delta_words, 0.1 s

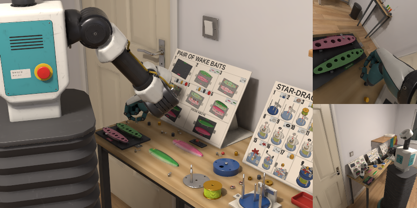R -97 810 1810, 0 100 0, -93 0 37, 0, tips 17 36 106, 19 54 108, 7 44 68, -10 41 61, -21 40 55. Base. Camera 837, -1 38 93, 100 2 0

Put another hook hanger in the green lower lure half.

R left 7 up 6 near 6 cw 10t500501499i500498499m500500500r500500501l500500500 B500500500
